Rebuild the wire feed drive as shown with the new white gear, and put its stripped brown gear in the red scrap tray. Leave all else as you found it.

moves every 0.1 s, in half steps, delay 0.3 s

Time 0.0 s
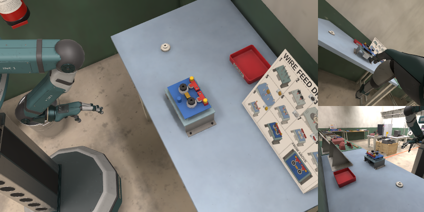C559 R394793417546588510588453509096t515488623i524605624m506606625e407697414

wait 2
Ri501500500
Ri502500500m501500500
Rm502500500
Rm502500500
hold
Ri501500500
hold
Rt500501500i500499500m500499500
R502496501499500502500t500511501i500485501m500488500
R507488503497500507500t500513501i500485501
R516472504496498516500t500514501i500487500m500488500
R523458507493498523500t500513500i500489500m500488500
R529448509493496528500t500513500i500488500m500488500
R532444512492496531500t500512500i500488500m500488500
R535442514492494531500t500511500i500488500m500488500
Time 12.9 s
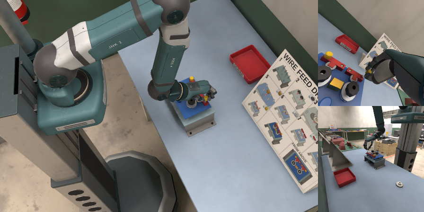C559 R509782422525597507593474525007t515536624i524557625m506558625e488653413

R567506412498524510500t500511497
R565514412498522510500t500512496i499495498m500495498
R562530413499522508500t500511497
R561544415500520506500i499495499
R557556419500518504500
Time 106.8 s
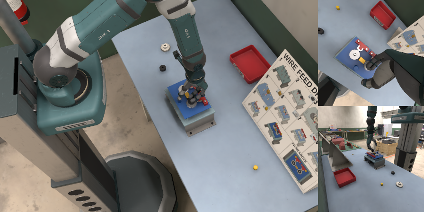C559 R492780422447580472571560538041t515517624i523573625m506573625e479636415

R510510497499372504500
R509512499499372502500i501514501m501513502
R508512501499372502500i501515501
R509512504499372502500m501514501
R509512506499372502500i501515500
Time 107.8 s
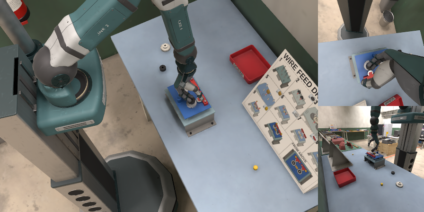C559 R500780422555580475427560533044t515517624i524575625m507576625e476634421

R498496493511584483500i500507500m500504501
R497500492519606479500i500502500m499500500
R498502493525610480500i500499500m499497500
R498504495529610481500i500498500m499492499
R495506496534610485500i499498500m500491499
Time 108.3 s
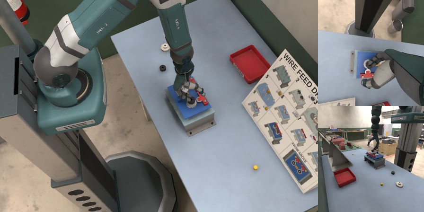C559 R500777422561577481429564530055t515517624i525586626m508587627e475632420

R493506497537608487500i499495500m500493499
R494506500541606488500i499495500
R495506502545604490500i500495500
R494508504549602491500
R495508507552600493500
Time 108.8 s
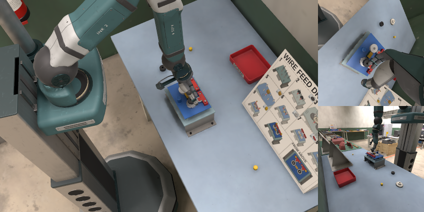C559 R498778419532580450507550586047t515517624i524581626m507577626e476633418

R494508509559598493500
R496508509562596494500
R498508510562586494500
R500506506542556497500
hold
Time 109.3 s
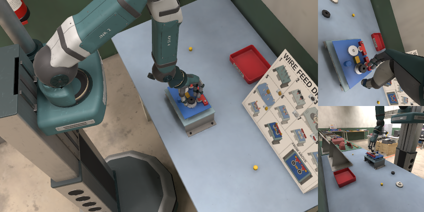C559 R496781422503597477580511559045t515517624i524577626m507577626e481639416

hold
hold
R501510498
R501520498
R501524498
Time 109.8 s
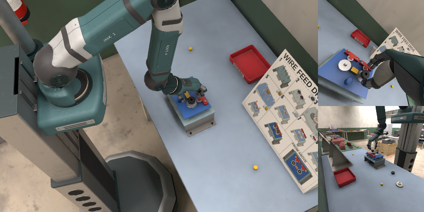C559 R495782424501600501595499531045t515517624i524576626m507577626e483643416

R500522500
R500514500501500498500
hold
hold
Rt500504500i500494500m500494500
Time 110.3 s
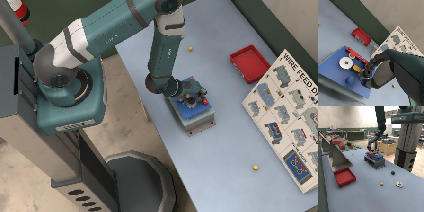C559 R496787424501600500595499531045t515517624i524576626m507577626e485647416

hold
Rt500504500i500494500m500494500
Rt500504500i500494500m500494500
Rt500504500i500494500m500494500
Rt500504500i500493500m500494500
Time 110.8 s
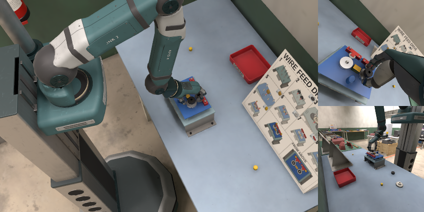C559 R496787424502600501595498531035t515520624i524571626m507571626e485648416

Rt500504500i500493500m500494500
Rt500504500i500499499m500499499
Rt500502500i499496499m500497499
Rt500507498i499494498m500495498
Rt501511497i499491498m499492497
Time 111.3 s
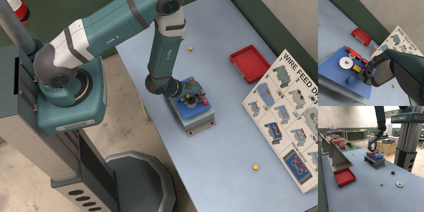C559 R496787424502600501595498531025t515525625i524564626m507565626e485648416

Rt501513497
Rt501512497
hold
hold
R498496499i498492497
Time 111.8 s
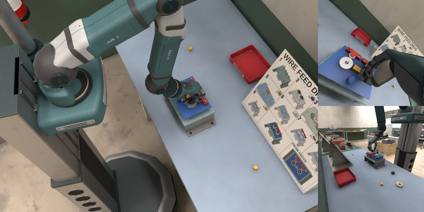C559 R496787424502600501595498531023t515526624i525563626m506564625e485648416

R498494499
R499494497
R501496498
hold
hold
hold
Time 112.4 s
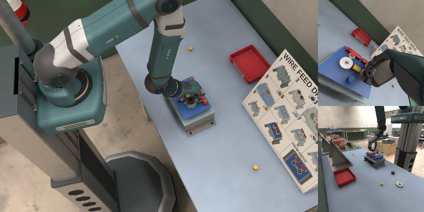C559 R495786423502600501595498531023t515526624i524563625m506564625e485647416

hold
R500490500
R500482504500498500500
R495474528500490500500
R491474557500482500500
R485482587500474500500
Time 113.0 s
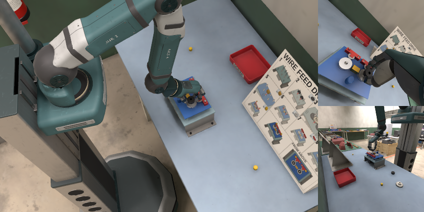C559 R496784424502600501595498531023t515526624i524563625m506564625e484645416

R484492607500470500500
R480500617500468500500
R481500619500470500500
R479502619502472501500
R480508617502474501500
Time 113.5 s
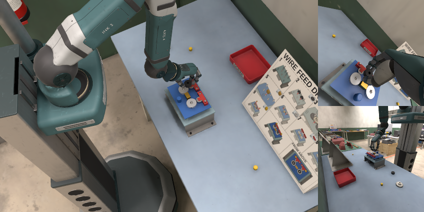C559 R493781445502600500586498551023t515526624i524563625m506564625e475641430

R480528612500476500500
R481548604500478500500t500513497i499493498
R482570590500482500500
R484584580502484501500
R487592572502486501500
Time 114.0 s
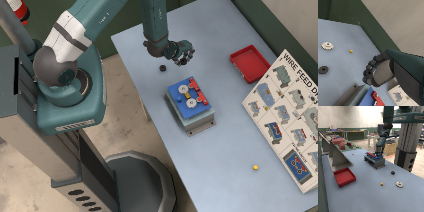C559 R489786473502600501572498569023t515526624i524563625m506564625e466646446

R486592568502488501500
R490582548502492501500
R493570528
R496552509
R499534502
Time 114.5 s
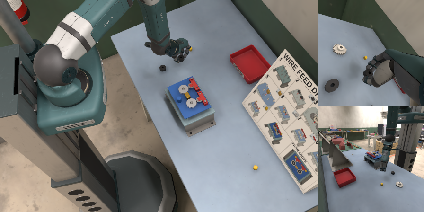C559 R486806490501600501564499577023t515526624i524562625m506564625e464664455

R500516500501498498500
hold
R498500499500500500500
hold
hold
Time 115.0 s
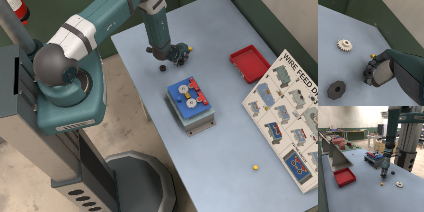C559 R486816492501600501563498578023t515526624i524562625m506564625e463676457

Rt500510498i499495499m500496499
Rt500503500i500498500m500499500
Rt500499500i500501500m500501500
Rt500497500i500503500m500503500
Rt500495500i500505500m500505500
Rt501490500i500513500m500512500
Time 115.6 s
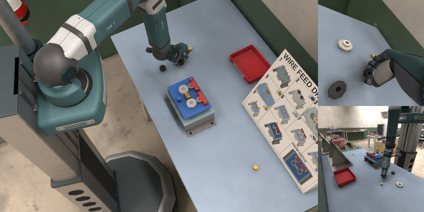C559 R486816492501600501563498578024t514524624i525563626m506564626e463676458

Rt501495500i500511500m500509500
Ri499507500
hold
hold
hold
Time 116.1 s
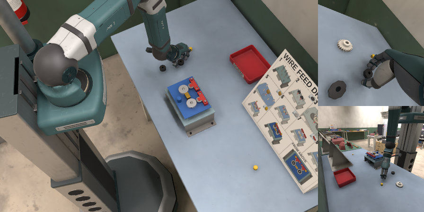C559 R486816492501600501563498578043t515516624i525575626m506575626e463676458

hold
R501480498m501500500
R501458498t500507500i500494500m501494500
R504438491500502500500t500506500
R506428479500504500500t500505500i500494500m500494500
R513420460500510500500t500504500i500495500m500495500
R520418443499514502500t500504500
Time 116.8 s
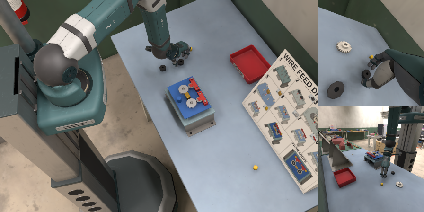C559 R486810492501600501563498578038t515520624i524573626m507573626e463669457

R522418433499516502500t500502499i500497499m500498499
R524420428499518502500t500509498i500495499m499495498
R526432418499520502500t500501500i501500500m499500500
R529450408499524502500i500501501m500501501
R535472400499526502500i500502500
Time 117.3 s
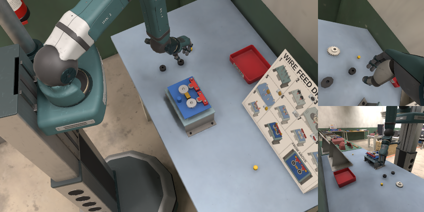C559 R490790479501600502571498571025t516526624i524566625m507566625e466648447

R536488396499528502500
R535498394499528502500
R535506395499528502500
R529528415500522500500
R522548440500516500500
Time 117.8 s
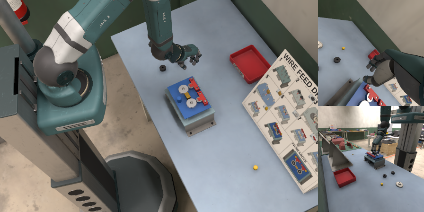C559 R497780456499600502584499554025t515527624i524566625m506566626e473640433

R511554468
R505546487
R501528496
R501510496500500500500
hold
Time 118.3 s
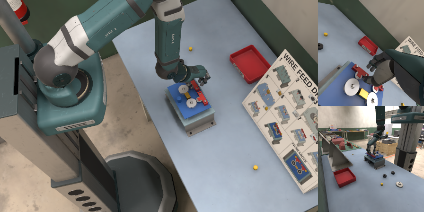C559 R502788441499600502591500540025t515527624i524567625m506566626e481647426

Rt500505500i500496500m500494499
R500500500
Rt500505500i500496500m500495500
Rt500504500i500496500m500496500
Rt500504500i500496500m500495500
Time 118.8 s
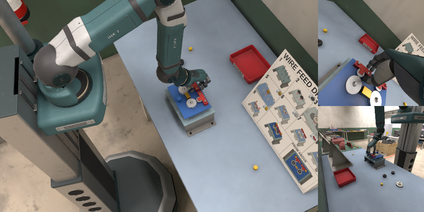C559 R502792440499600502592500540020t515529624i524565625m506563625e482651426

Rt500499500i500496500m500501500
Rt500503499i500499500m500498499
Rt501511497i499497499m499495498
Rt501518494i498493497m499491496
Rt502520493i498492497m499490496
Ri499491497
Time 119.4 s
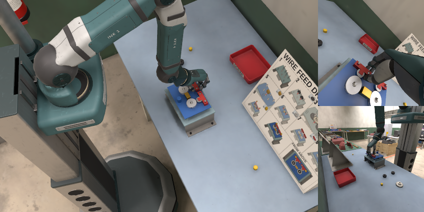C559 R502792440499600502592500540013t516532624i524560626m507560625e482651426

hold
hold
R500488500
R500474500
R500460500
R495456502
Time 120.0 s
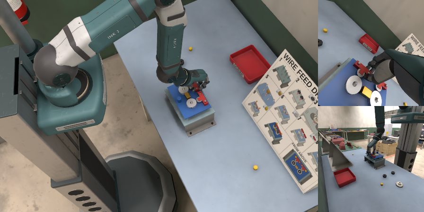C559 R502792440499600502592500540011t516534624i524560625m506559625e482651426

R475458514500494500500
R449466527500486500500
R421480542500478500500
R404494553500472500500
R396500558500468500500
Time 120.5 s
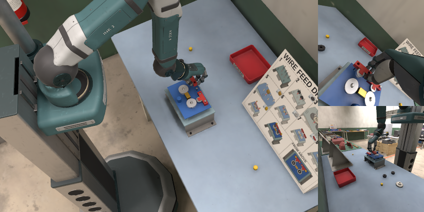C559 R499782442499600502590500543011t516534624i524560625m506559625e478642426

R393504559500466500500
R396516558501466503500
R403536556501468503500
R420566546501474503500
R437590535502478501500
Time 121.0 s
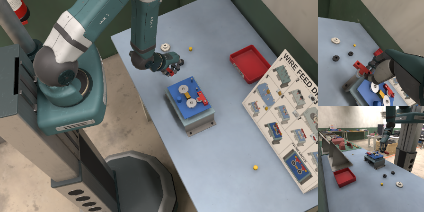C559 R475781455500600501576499565011t516534624i524560625m506559625e468641440

R450604528502484501500
R459604523502486501500
R470594516500490500500
R481576510500494500500
R492552503t501518494i498491497
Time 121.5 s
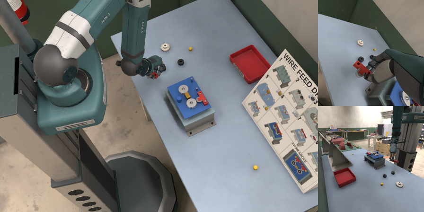C559 R458801464499600501562500579011t516534624i524560625m506559625e460661458

R497532501
R499514502
hold
hold
hold
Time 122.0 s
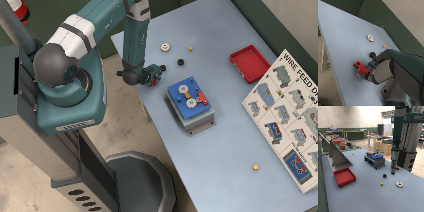C559 R455816466498600501559500581011t516534624i524560625m506559625e457679462

Rt500510497i499495498m500495498
Rt499500500i500499500m500499500
R498500499t500498500i500502500m500502500
Rt500496500i500504500m500504500
Rt500495500i500507500m500507500
Ri500505500m500506500
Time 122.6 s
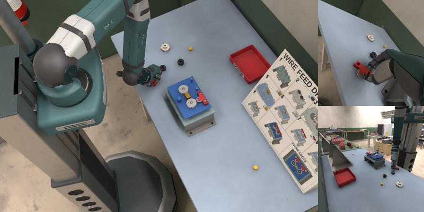C559 R455816466498600502559500581014t515531625i524560625m506560626e457679462

hold
hold
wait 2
R500480500
R503460499
R505438498
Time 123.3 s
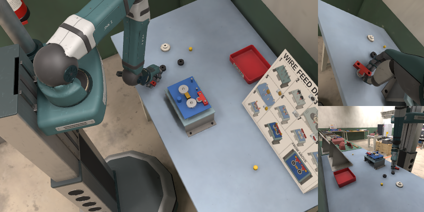C559 R455816466498600502559500581025t515527625i524567625m506567626e457679462

R509426493499500497500
R516416487497500497500
R525410480495502496500
R534410475496504494500
R540414470496506494500
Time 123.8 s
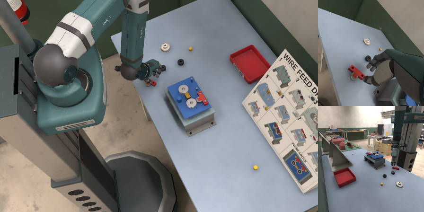C559 R456805465499600501559499581025t515527625i524567625m506567626e458668461

R553434458495512496500
R568454447495520496500
R581476437497526497500
R588490434497530497500
R589500432496530499500
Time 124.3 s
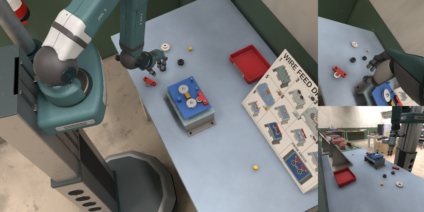C559 R465783458503600498563500578025t515527625i524567625m506567626e462645450

R589502432496528499500
R589500432497528497500
R588500429499526497500
R588500429497526497500
R585506432496524499500
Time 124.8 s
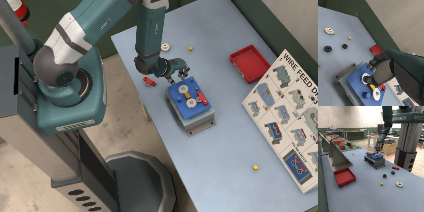C559 R488781441504600494581500558025t515527625i524567625m506567626e476640428

R569526445498518499500
R545546462498512499500
R523554479
R510546491
R501528496
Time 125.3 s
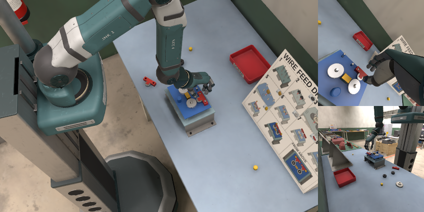C559 R507784426503600492591500542025t515527625i524567625m506567626e484644415

hold
hold
Rt500506500i500496500m501495500
hold
Rt500506500i500495500m500494500
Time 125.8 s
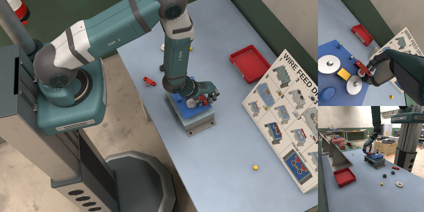C559 R509792424504600491592500540025t515527625i524567625m506567626e486651414

Rt500505500i500495500m500494500
Rt500505500i500495500m500494500
Rt500501499i500499500m500498499
Rt501509497i499497499m499496498
Rt501517494i499494497m499493496
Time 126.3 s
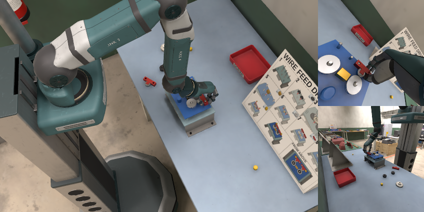C559 R509792424504600491592500540014t515532625i524561625m507561626e486651414

Rt502521492i499491496m499490495
Rt502520493i499491497
hold
hold
R500488500
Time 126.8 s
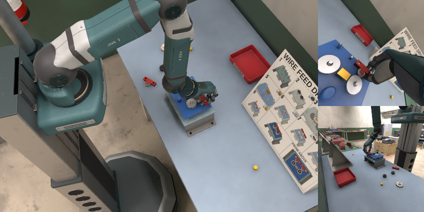C559 R509792424504600491592500540011t515534624i524560625m506560625e486651414

R500474500
R500460500
R499456504
R504458527500494500500
R508466557500486500500
R512480589500480500500
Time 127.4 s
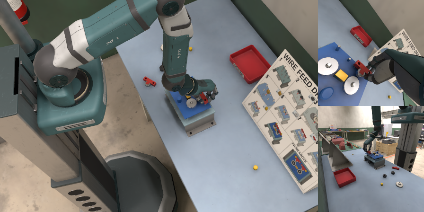C559 R509786424504600491591500540011t515534624i524560625m506560625e484644414

R513492608500476500500
R512498617500476500500
R512500618500476500500
R512508617500478500500
R512520617500480500500
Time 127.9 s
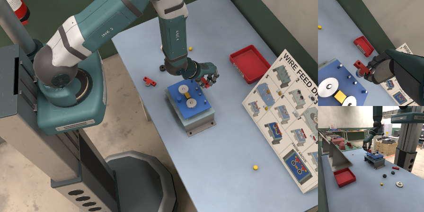C559 R512780439505600492586500552011t515534624i524560625m506560625e479640422

R511540609502482501500
R510558601503484499500
R507572591503486499500
R509580587503488499500
R508582585502490501500
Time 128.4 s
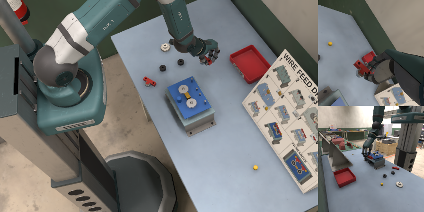C559 R516785468506600492574501567011t515534624i524560625m506560625e474647436

R508582578500490500500
R505576558501492498500
R502568533
R499550513
R499532504
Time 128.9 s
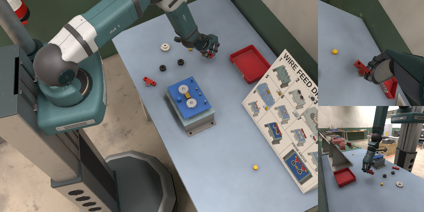C559 R519807491507600493566501575011t515534624i524560625m506559625e473675448

R500516500
R500504500
R498500499500500500500
hold
Rt501515495i498493497m500493497
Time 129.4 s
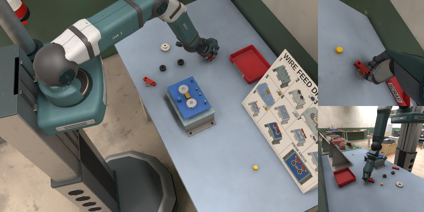C559 R519816494507600494565500576011t515534624i524560625m506560625e472683448

Rt500505498i499498499m500498499
Rt500499500i500501500m500501500
Rt500497500i501503500m500503500
Rt500495500i501505500m500505500
Rt500494500i500506500m500506500
Rt500496500i500504500m500504500
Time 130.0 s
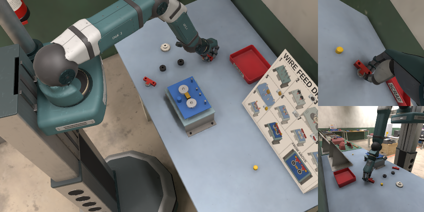C559 R519816494507600494565500576014t515532624i524561625m506561625e472683449

hold
hold
hold
R501482498
R501460498t500494500i500506500m500506500
R499438491500502500500t500487500i500513500m500513500
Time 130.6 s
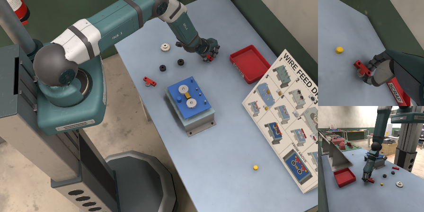C559 R519816494507600494565500576025t515527624i524567625m506567625e472683449

R494428478502504501500
R488422459501508503500
R484422442503512503500
R481422434502514505500
R478422429502516505500
